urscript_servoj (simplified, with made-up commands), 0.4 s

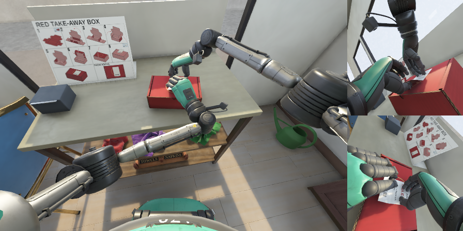R joints 84 20 -75 57 97 -60 -38, 637 -23 911, 1 2 -100, 38 92 3, 24, tips 15 30 123, 21 69 125, 4 68 125, -12 71 122, -27 73 109. L joints 46 0 -70 81 -59 -96 85, 573 -14 926, 75 39 -54, -47 -26 -84, 22, tips 16 -26 125, 21 -62 126, 4 -62 126, -13 -63 121, -28 -65 109. Torso joints 242. Base. Head 0 45. Camera 135 0 1287, 62 0 -79, 0 -100 0
right: servoj([1.4647, 0.3559, -1.3138, 1.0029, 1.6882, -1.0415, -0.6700])
right: rq_move(191)
right: set_thumb([0.015, 0.030, 0.123])
right: set_index([0.021, 0.069, 0.125])
right: set_middle([0.004, 0.068, 0.125])
right: set_ring([-0.012, 0.071, 0.122])
right: set_little([-0.027, 0.073, 0.109])
left: servoj([0.7942, 0.0046, -1.2176, 1.4185, -1.0362, -1.6785, 1.4803])
left: rq_move(198)
left: set_thumb([0.016, -0.026, 0.125])
left: set_index([0.021, -0.062, 0.126])
left: set_middle([0.004, -0.062, 0.126])
left: set_ring([-0.013, -0.063, 0.121])
left: set_little([-0.028, -0.065, 0.109])
set_torso([0.242])
set_base([0.000, 0.000, 0.0000])
set_head([0.0011, 0.7807])

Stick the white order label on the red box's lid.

right: servoj([1.4557, 0.3502, -1.3158, 0.9861, 1.6889, -1.0389, -0.6828])
right: rq_move(174)
right: set_thumb([0.015, 0.024, 0.125])
right: set_index([0.021, 0.070, 0.125])
right: set_middle([0.004, 0.070, 0.125])
right: set_little([-0.027, 0.073, 0.110])
left: servoj([0.7732, 0.0158, -1.2297, 1.4648, -1.0528, -1.7054, 1.4632])
left: rq_move(208)
left: set_thumb([0.014, -0.030, 0.125])
left: set_ring([-0.013, -0.062, 0.121])
